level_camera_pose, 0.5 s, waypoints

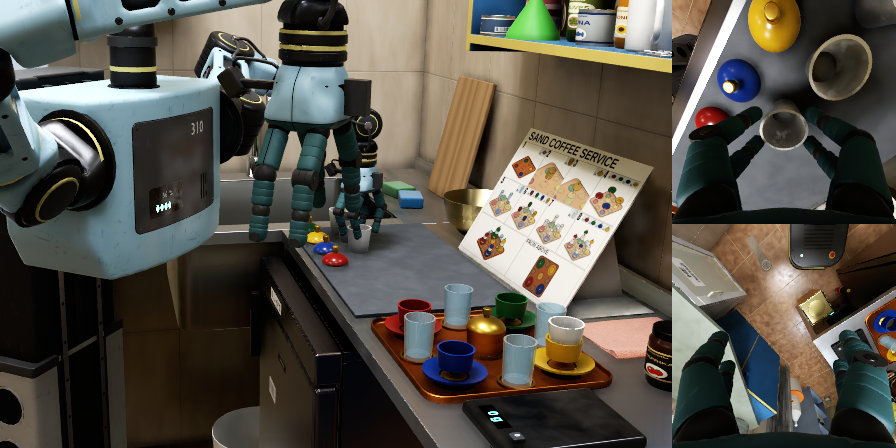R -19 191 732, 0 100 0, 37 0 93, 112, tips 19 -66 131, 19 66 131, -19 66 131, -19 -66 131. L 63 466 1666, 0 100 0, 62 0 79, 43, tips 18 29 131, 19 -30 131, -19 -30 131, -19 30 131. Base. Camera 526, 1 27 96, 100 -3 0
R495548433500600500537500593112t500500500i500500500m500500500r500500500 L516617667500600500562500579043t500500500i500500500m500500500r500500500 B500500500

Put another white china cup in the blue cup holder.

L516617667500600500562500579020t501496500i500508500m500509500r500491500
